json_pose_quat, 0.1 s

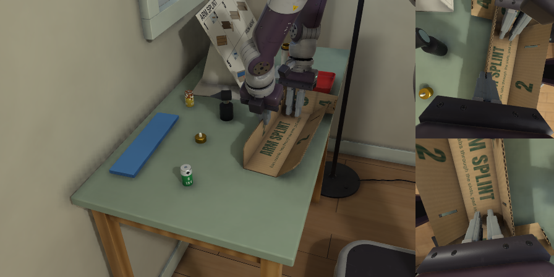R 423 -99 25, 2 21 -98, 99 -13 0, 15. L 478 22 67, -1 -38 -92, -99 12 -4, 2. Base. Camera 282 862 620, 32 -75 -58, -93 -35 -6
{"right": {"position": [0.423, -0.099, 0.025], "rotation": [0.072, -0.748, -0.655, -0.080], "gripper": 0.015}, "left": {"position": [0.478, 0.022, 0.067], "rotation": [0.131, 0.648, -0.736, 0.144], "gripper": 0.002}, "base": [0.000, 0.000, 0.000]}

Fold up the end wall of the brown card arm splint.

{"right": {"position": [0.422, -0.118, 0.061]}, "left": {"position": [0.478, 0.022, 0.058], "rotation": [0.126, 0.648, -0.737, 0.148], "gripper": 0.000}}
